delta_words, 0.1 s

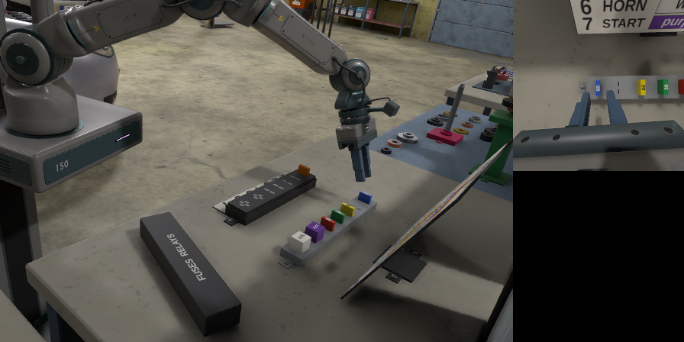R 293 409 874, 30 93 -24, -59 -2 -81, 25. Camera 493, 5 44 90, 99 -12 0

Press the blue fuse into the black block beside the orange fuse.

R right 11 down 16 near 7 cw 4 tipright 1 close 3
